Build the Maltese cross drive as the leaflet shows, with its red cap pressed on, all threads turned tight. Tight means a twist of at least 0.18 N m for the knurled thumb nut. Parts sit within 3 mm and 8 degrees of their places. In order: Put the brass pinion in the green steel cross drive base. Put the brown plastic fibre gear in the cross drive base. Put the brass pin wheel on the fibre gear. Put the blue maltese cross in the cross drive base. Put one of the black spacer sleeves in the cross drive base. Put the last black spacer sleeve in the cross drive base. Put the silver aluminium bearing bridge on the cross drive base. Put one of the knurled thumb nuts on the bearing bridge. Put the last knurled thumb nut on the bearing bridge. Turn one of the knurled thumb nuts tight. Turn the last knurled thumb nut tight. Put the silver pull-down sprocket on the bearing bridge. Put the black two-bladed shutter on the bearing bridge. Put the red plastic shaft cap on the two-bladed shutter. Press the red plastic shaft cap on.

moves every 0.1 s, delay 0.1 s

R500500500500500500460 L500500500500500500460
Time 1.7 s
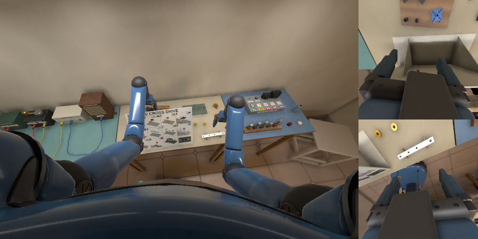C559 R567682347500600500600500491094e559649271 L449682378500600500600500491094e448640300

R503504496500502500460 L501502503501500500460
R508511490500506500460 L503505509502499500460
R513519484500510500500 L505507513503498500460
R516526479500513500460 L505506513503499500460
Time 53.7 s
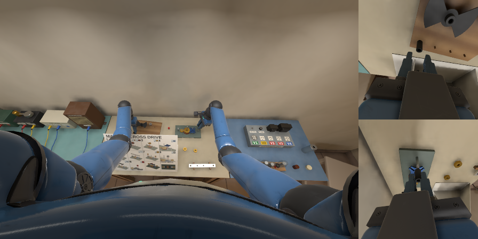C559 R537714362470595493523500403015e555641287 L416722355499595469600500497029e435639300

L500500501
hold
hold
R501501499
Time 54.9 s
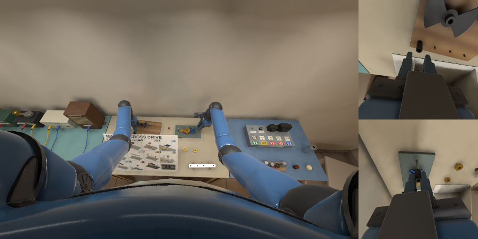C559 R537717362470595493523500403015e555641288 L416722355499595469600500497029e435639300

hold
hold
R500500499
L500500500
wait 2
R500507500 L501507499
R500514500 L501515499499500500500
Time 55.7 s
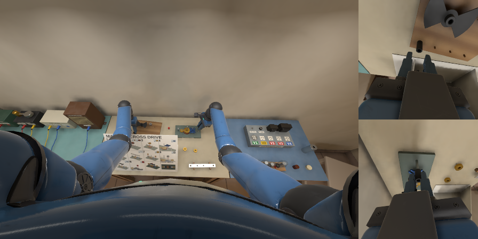C559 R537717362470595493523500403015e555641288 L416722355499595470600500497029e435639301

R500518500 L501515500
R500520500 L500511501500500500471
R501517500 L500507500
R500511499500500500511 L500503499
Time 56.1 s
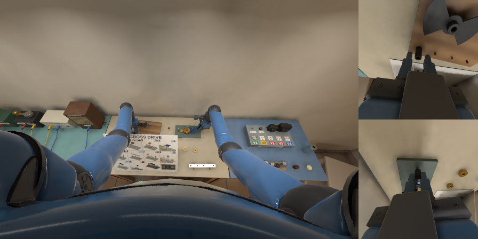C559 R537725361470595493523500403015e555639291 L416728355499595469600500497029e434635305

R500505499
hold
R501501500
R501499500
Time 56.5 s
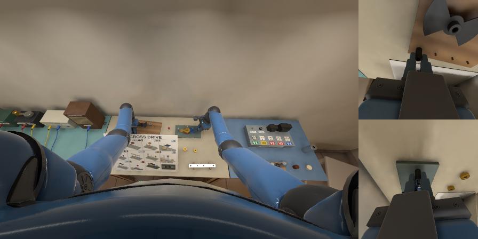C559 R537728362470595493523500403019e555638293 L416729355499595469600500497014e434635305

R500486500
R500474498 L500498500
R500471492500502497500 L500489500500501500500
R501474483500504494509 L502480500500504500500
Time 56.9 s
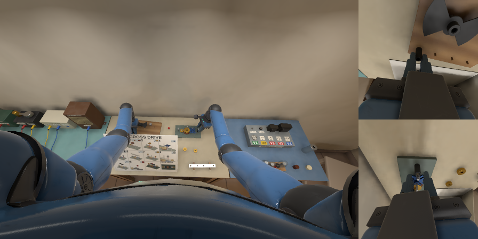C559 R538720361471595493522500403026e555640289 L416728355499595469600500497014e434635305

R502483466500505492500 L508477501501510499500
R503493452500506492500 L516479504501515498500
R503501446500505494500 L524483506501517498500
R502505445501504495500 L529487508502517498500
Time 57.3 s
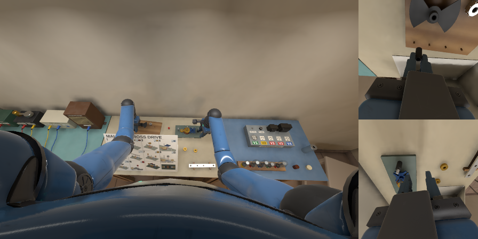C559 R538714345481598496514498401035e554649271 L421719357496596471598498480014e438640299

R502507446501504495500 L533490509502518498500
R502508446500503495500 L535493508502518498500
R501509446500503495500 L536494506502518499500
R501511447500504495500 L536494503502517499500
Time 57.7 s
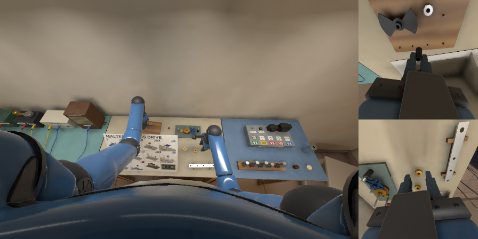C559 R539718321488599498509499400035e554654246 L435715360491597475589497454014e444642297

R501515449500504494500 L537494501502517499500
R501518453501504494500 L537495499502518499500
R502518468501504495500 L536495499502518500500
R502517483501503496500 L536496499501518500500
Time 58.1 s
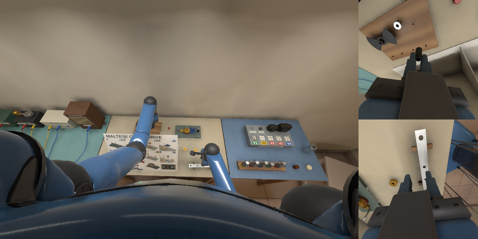C559 R540724300497600499503499400035e558653225 L452712361486597482573498431014e451644294

R500511494500502498500 L536497501501518501500
L535497503501517501500
R500500501500500500500 L536496503501517501500
L537495503500518501500
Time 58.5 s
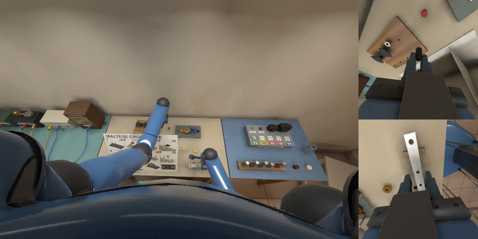C559 R540728297500600500500500400035e560652222 L468711361480597488552500414014e458644291

L538495502500518502500
L539496502500518502500
L538497503500518502500
L535499503499517502500
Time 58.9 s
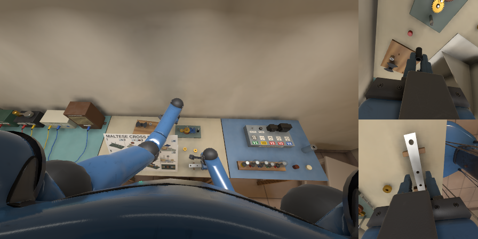C559 R540728297500600500500500400035e560652222 L485709362474596495525501403014e466642293

L530504502499517502500
L522508502499516503500
L512509501499512502500
L505508500500507501500
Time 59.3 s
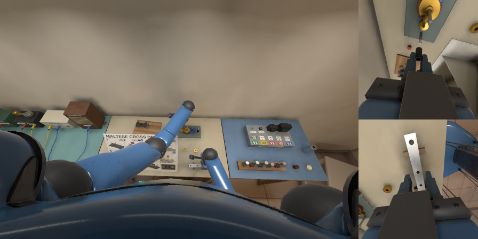C559 R540728297500600500500500400035e560652222 L496711363469595500501500400014e474638296

L501505500
L500501500
hold
hold
L500501499
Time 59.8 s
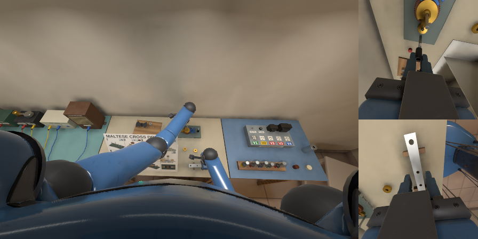C559 R540728297500600500500500400035e560652222 L497713363469595501497500400014e475637296

L500502499
L499504499
L499505499
L500506500
